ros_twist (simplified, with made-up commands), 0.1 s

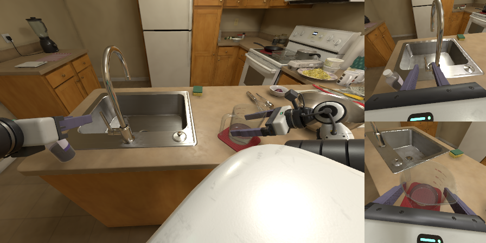R 232 -552 77, 79 1 -62, 1 -100 0, 128. L 560 -82 207, 59 -63 -50, -70 -71 6, 44. Camera 128 -63 457, 52 -57 -64, -74 -68 0

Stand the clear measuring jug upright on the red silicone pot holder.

right_twist: {linear: {x: -0.083, y: -0.001, z: 0.071}, angular: {x: 0.00, y: 0.00, z: 0.00}}
right_gripper: {position: 0.128}
left_twist: {linear: {x: 0.000, y: 0.000, z: 0.000}, angular: {x: 0.00, y: 0.00, z: 0.00}}
left_gripper: {position: 0.044}
